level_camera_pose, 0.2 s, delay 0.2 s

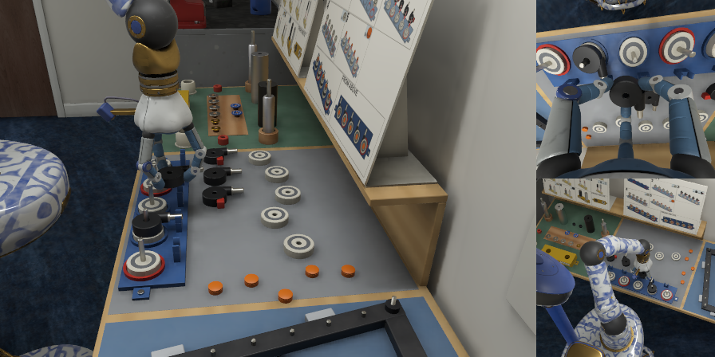R -162 388 704, 2 100 0, 48 0 88, 40, tips 0 -28 146, 25 14 146, -24 15 146. Base. Camera 479, 1 49 87, 100 -1 0
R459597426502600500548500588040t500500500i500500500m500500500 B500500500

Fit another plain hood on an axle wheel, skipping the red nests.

R449598429501600499548500588025t500516494i481489491m519488491
